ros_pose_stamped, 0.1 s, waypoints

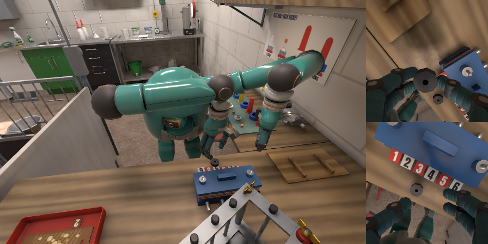R 403 99 121, 0 0 -100, 48 -88 0, 46, tips 0 -32 145, 12 31 147, -12 31 147. L 425 253 144, -1 0 -100, 79 -61 -1, 27, tips 0 22 145, 12 -21 147, -12 -22 147. Base. Camera 797 -46 552, -80 8 -60, 13 99 -5
right_pose: {position: {x: 0.4035, y: 0.0986, z: 0.1215}, orientation: {x: 0.969, y: 0.249, z: 0.000, w: 0.000}}
right_gripper: {position: 0.0462}
right_thumb: {thumb_x: 0.0000, thumb_y: -0.0320, thumb_z: 0.1455}
right_index: {index_x: 0.0115, index_y: 0.0312, index_z: 0.1468}
right_middle: {middle_x: -0.0115, middle_y: 0.0314, middle_z: 0.1469}
left_pose: {position: {x: 0.4250, y: 0.2535, z: 0.1436}, orientation: {x: -0.898, y: -0.440, z: 0.005, w: 0.003}}
left_gripper: {position: 0.0266}
left_thumb: {thumb_x: 0.0000, thumb_y: 0.0221, thumb_z: 0.1452}
left_index: {index_x: 0.0115, index_y: -0.0211, index_z: 0.1467}
left_middle: {middle_x: -0.0115, middle_y: -0.0221, middle_z: 0.1467}
base: {forward: 0.0000, left: 0.0000, turn_left: 0.000}

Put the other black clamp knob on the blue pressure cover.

right_pose: {position: {x: 0.3737, y: 0.1161, z: 0.0945}, orientation: {x: 0.998, y: 0.056, z: -0.007, w: -0.001}}
right_gripper: {position: 0.0463}
right_thumb: {thumb_x: 0.0000, thumb_y: -0.0322, thumb_z: 0.1454}
right_index: {index_x: 0.0115, index_y: 0.0315, index_z: 0.1467}
right_middle: {middle_x: -0.0115, middle_y: 0.0315, middle_z: 0.1469}
left_pose: {position: {x: 0.4482, y: 0.2510, z: 0.1400}, orientation: {x: -0.706, y: -0.708, z: 0.003, w: 0.005}}
left_gripper: {position: 0.0120}
left_thumb: {thumb_x: 0.0000, thumb_y: 0.0120, thumb_z: 0.1421}
left_index: {index_x: 0.0115, index_y: -0.0129, index_z: 0.1445}
left_middle: {middle_x: -0.0115, middle_y: -0.0128, middle_z: 0.1443}
base: {forward: -0.0009, left: 0.0002, turn_left: 0.001}
